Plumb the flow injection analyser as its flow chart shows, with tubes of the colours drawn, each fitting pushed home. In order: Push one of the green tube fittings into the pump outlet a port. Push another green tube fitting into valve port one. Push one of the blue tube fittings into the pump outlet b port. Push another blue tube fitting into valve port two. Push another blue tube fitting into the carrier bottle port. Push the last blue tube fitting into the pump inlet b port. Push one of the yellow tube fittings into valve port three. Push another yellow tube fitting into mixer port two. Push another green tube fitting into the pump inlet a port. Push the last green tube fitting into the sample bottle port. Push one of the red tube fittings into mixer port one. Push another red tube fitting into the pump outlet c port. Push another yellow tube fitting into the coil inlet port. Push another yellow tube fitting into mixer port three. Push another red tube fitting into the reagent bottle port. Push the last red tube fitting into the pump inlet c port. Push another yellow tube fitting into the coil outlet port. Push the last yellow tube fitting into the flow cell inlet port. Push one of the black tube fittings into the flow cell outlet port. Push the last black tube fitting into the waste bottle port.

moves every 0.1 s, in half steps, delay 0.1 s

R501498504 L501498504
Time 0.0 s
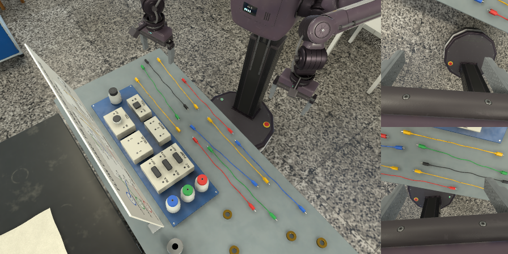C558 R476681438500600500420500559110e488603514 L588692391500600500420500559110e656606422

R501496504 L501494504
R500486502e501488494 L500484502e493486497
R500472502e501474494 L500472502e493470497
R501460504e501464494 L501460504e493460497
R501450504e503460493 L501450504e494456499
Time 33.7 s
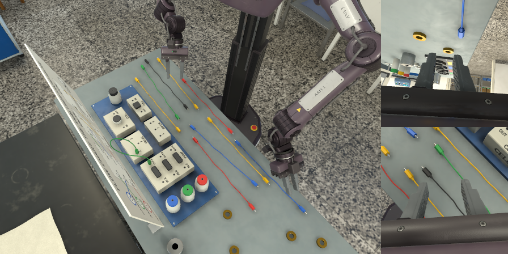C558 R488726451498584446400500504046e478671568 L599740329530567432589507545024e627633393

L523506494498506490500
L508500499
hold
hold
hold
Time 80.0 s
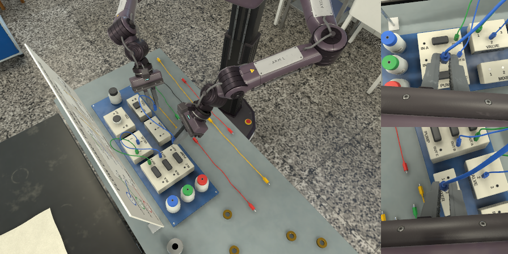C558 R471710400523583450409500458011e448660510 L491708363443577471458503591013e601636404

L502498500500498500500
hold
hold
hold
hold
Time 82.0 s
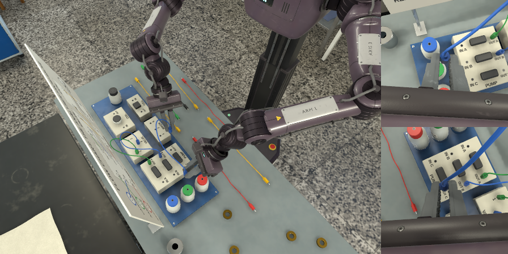C558 R488709374515583447404500473011e486658485 L501709332440578483473500596013e616637354

B511557475
B510553477
B509549478
B509544480
B507538483
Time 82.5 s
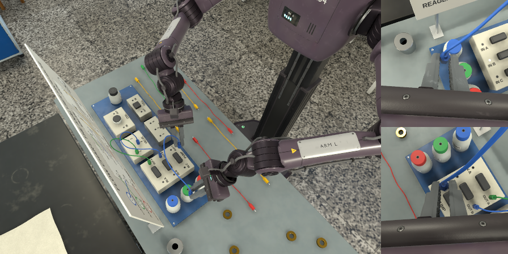C558 R495709359510584446402500482011e504658469 L505709316438578489482500598013e622637327

B506531486
B504524489
B503517492
B502509496
hold
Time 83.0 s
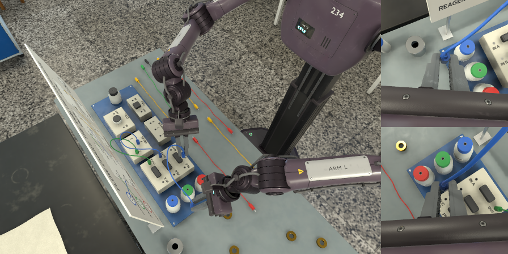C558 R499709351507584445401500487011e513658461 L506709308438578492487500599013e623637312

hold
R488528502 L493498509
R480560499 L490500512500502500500
R471582497500502500500 L487502510
R467590495 L487502508
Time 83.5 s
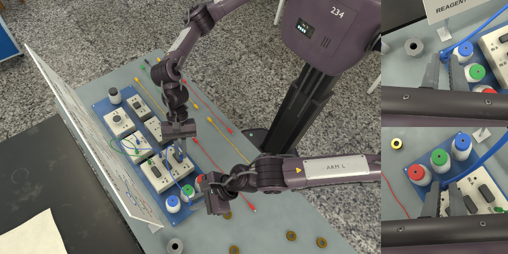C558 R496716351507583445401500487011e514660460 L505709309438578492488501599013e622637312

R471584497 L491500509
R480572499498502502500 L493500509500502500500
R492554501
R501538504
R503518504 L503496504
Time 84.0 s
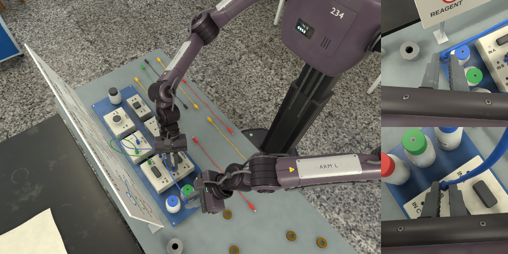C558 R489736349506583445401500489011e518663454 L502710311438578493489500599013e619637313

hold
hold
R502498502
hold
L502498502
R504496501 L504498499
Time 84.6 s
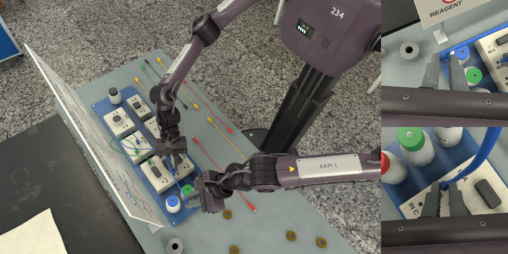C558 R489740349506583445401500489011e519664453 L502710311438578493489500599013e619637313

hold
R504496501
hold
R502498502 L502498502
hold
R502500502
